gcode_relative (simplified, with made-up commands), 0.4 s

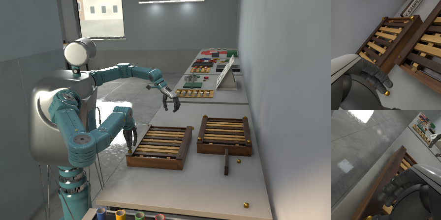R 349 -150 91, 1 -1 -100, 26 97 -1, 25, tips 14 27 125, 23 67 126, 6 67 125. L 566 213 138, 0 0 -100, -87 49 0, 39, tips 15 -20 125, 24 -73 126, 6 -74 126. Base. Camera 468 -1385 686, 4 94 -33, 100 -5 -4

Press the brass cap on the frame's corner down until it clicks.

T1 G91 G1 X-0.6 Y-0.8 Z3.2 A0.8 B0.2 C0.0 S25.4
T1 M100 (index) 0.1 1.1 0.0
T2 G91 G1 X0.0 Y0.0 Z0.0 A0.0 B0.0 C0.0 S39.0
